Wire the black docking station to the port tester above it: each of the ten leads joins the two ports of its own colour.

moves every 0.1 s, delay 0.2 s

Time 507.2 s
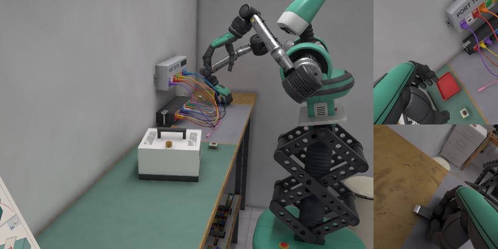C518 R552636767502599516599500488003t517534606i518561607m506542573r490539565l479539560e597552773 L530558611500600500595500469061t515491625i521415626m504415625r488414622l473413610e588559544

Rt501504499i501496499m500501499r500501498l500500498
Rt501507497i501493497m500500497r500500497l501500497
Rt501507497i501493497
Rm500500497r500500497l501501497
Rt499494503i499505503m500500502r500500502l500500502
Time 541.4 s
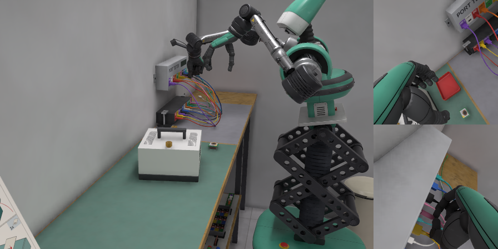C518 R504590717486599499528505596000t516538607i519552608m507546562r489543556l478542551e578535733 L530558611500600500595500469061t515491625i521415626m504415625r488414622l473413610e588559544

R503503502
R502504503
hold
hold
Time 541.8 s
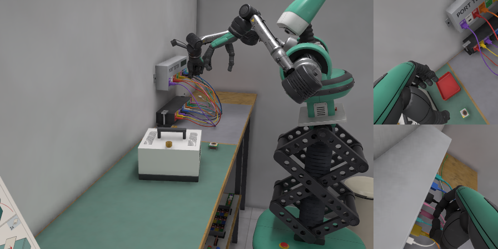C518 R505591717486599499528505596000t516538607i519552608m507546562r489543556l478542551e578535734 L530558611500600500595500469061t515491625i521415626m504415625r488414622l473413610e588559544

hold
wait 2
R501501501499500498500
R501501501499500496500
hold
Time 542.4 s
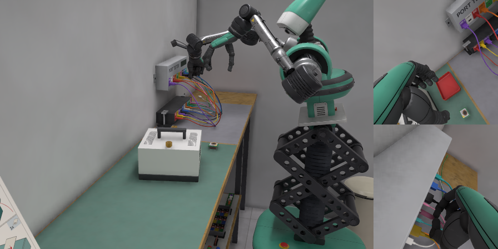C518 R505591718487599499528505596000t516538607i520552608m507546562r489543556l478542551e578535734 L530558611500600500595500469061t515491625i521415626m504415625r488414622l473413610e588559544

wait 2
R500502501
R499502502
hold
R499501502
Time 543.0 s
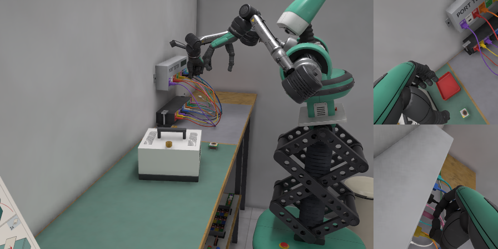C518 R505591718489599498529505596000t516538607i519552608m507546562r489543556l478542551e578536733 L530558611500600500595500469061t515491625i521415626m504415625r488414622l473413610e588559544

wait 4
R498501502
hold
R498500501
hold
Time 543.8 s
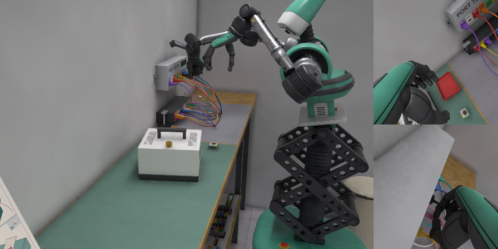C518 R505591718490599498528505596000t516538607i519552608m507546562r489543556l478542551e577536733 L530558611500600500595500469061t515491625i521415626m504415625r488414622l473413610e588559544

R498499501500500501500
R499498501500500503500
R499496500501500505500
R499495500501500505500
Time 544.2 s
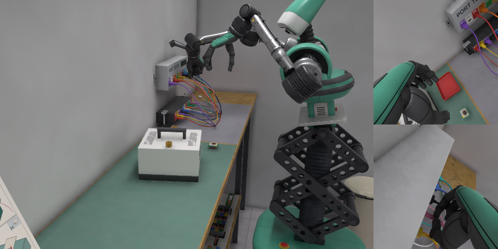C518 R504591718488599498529505596000t516538607i519552608m507546562r489543556l478542551e578536733 L530558611500600500595500469061t515491625i521415626m504415625r488414622l473413610e588559544

hold
R499498500500500502500
hold
hold
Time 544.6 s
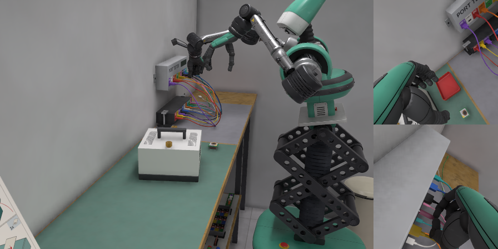C518 R504590718483599499528505596000t516538607i519553609m507546562r489543556l478542551e579534735 L530558611500600500595500469061t515491625i521415626m504415625r488414622l473413610e588559544

R499497501500500501500
R498496501501500503500
R497495500501501504500
R497496501501502504500
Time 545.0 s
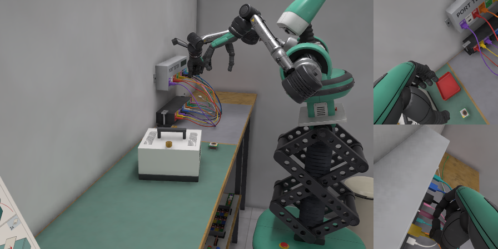C518 R504590718481598500528506596000t516538607i519553609m507546562r489543556l478542551e579534735 L530558611500600500595500469061t515491625i521415626m504415625r488414622l473413610e588559544

R495497501501502503500
R494499502501501503500
hold
hold
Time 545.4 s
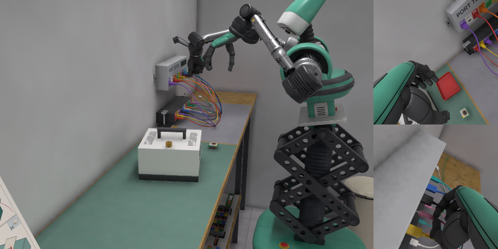C518 R503589718477597502530505595000t515538607i519553609m507546562r489543556l478542551e579533735 L530558611500600500595500469061t515491625i521415626m504415625r488414622l473413610e588559544

hold
R498499501
R497499501t504513492i502487491
R495499501500501501500t505514492i503486491
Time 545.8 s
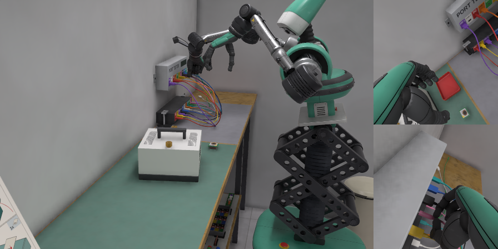C518 R503589718477597502530506595000t515538607i519553609m507546562r489543556l478542551e579533735 L530558611500600500595500469061t515491625i521415626m504415625r488414622l473413610e588559544

R493500501500502502500
R490500502501501503500t505514491i503486490
R489500503501501503500
hold
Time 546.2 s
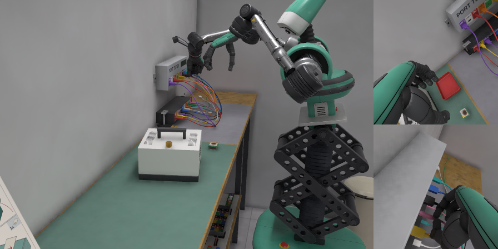C518 R502589718475597503531506595000t514539607i519553609m507546562r489543556l478542551e578534734 L531558611500600500595500469061t515491625i521415626m504415625r488414622l473413610e588559544

hold
hold
R494500502500500501500
R495500502t504514492i503486490
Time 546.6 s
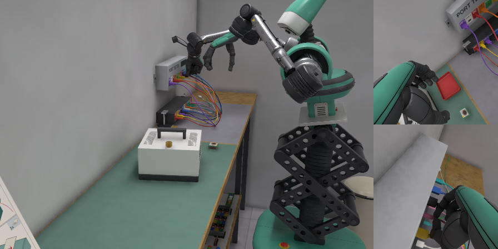C518 R501589718474596503532506595000t515539607i519553609m507546562r489543556l478542551e578534733 L531558611500600500595500469061t515491625i521415626m504415625r488414622l473413610e588559544

R497500501t504510494i502491493m500499503r500499502l500499501
R500500500t503501498i500500497r501498506l501498505
R500500500t502495500i499507498m499500508r500499506l501497506
Rt502494501i498507499m500498508r500498508l501498507
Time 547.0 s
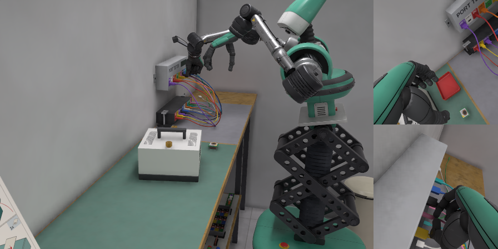C518 R501589718473596503532506595000t516539606i520554609m507545564r490542558l478541552e579534734 L530558611500600500595500469061t515491625i521415626m504415625r488414622l473413610e588559544

R501495500t501494501i498507501m500499508r500499505
R503491500501500501500i499506501m500499504l500500502
R506488499504500504500t500499500i500503501m500500502l500500501
R509486498506500507500t500501500i500499500r500500501
